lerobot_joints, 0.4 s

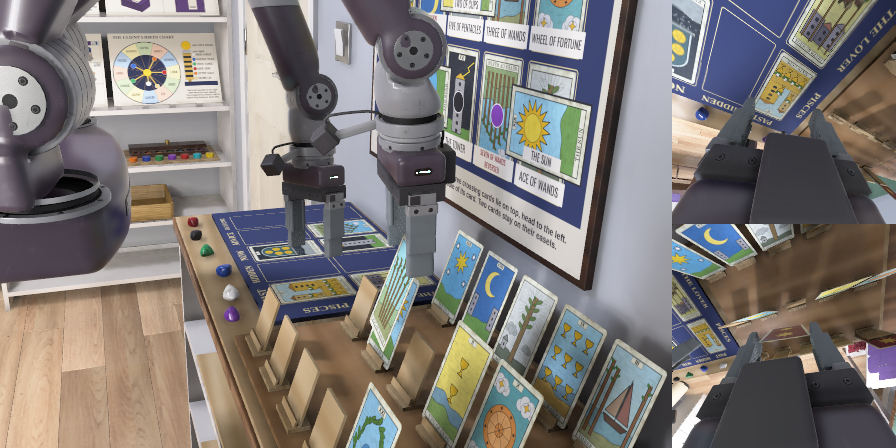R joints 13 15 27 102 8 32 -10, 434 -260 197, 9 5 -99, -16 -98 -7, 70. L joints -18 35 26 97 20 22 20, 423 40 92, -1 -13 -99, 36 -93 12, 79. Torso joints 750. Base. Camera 109 -901 481, 33 88 -34, 94 -34 2
{"right_j1.pos": 13.1, "right_j2.pos": 15.5, "right_j3.pos": 27.1, "right_j4.pos": 101.6, "right_j5.pos": 7.8, "right_j6.pos": 31.7, "right_j7.pos": -10.0, "right_grip.pos": 74, "left_j1.pos": -18.0, "left_j2.pos": 34.9, "left_j3.pos": 25.8, "left_j4.pos": 96.8, "left_j5.pos": 20.3, "left_j6.pos": 21.9, "left_j7.pos": 20.2, "left_grip.pos": 84, "t1.pos": 750.4, "forward.pos": 0.0, "left.pos": 0.0, "turn_left.pos": 0.0}

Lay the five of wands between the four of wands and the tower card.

{"right_j1.pos": 7.4, "right_j2.pos": 12.2, "right_j3.pos": 27.7, "right_j4.pos": 105.6, "right_j5.pos": 31.3, "right_j6.pos": 34.6, "right_j7.pos": 7.6, "right_grip.pos": 73, "left_j1.pos": -11.1, "left_j2.pos": 28.8, "left_j3.pos": 27.2, "left_j4.pos": 99.1, "left_j5.pos": 42.3, "left_j6.pos": 27.5, "left_j7.pos": 24.2, "left_grip.pos": 84, "t1.pos": 750.4, "forward.pos": 0.2, "left.pos": -0.1, "turn_left.pos": 0.0}
